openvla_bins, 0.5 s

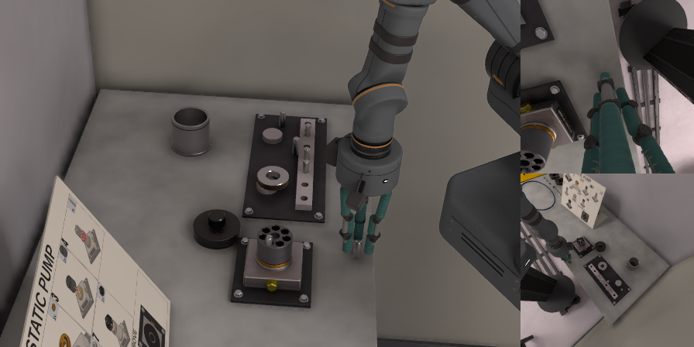R 166 115 1469, -3 78 62, 91 -24 34, 26. Camera 1880, 3 -79 -62

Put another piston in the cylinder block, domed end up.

128 128 128 128 128 128 13
